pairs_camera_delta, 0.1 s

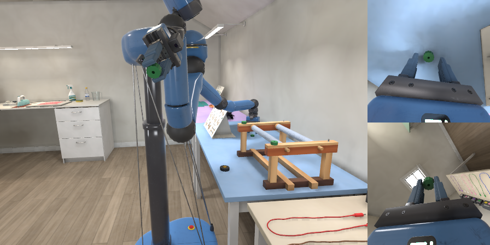R -60 -112 488, -13 67 -73, 46 69 56, 28. L 545 74 1856, 3 97 23, -82 -10 56, 52. Base. Camera 1371, -3 -97 -23

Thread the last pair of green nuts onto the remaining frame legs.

R: position x=+0 y=+0 z=+0 grip=-28 | L: position x=+2 y=+16 z=+4 rotation rx=+0.1 ry=+0.0 rz=-0.2 | base forward=+0 left=+0 turn_left=+0.0
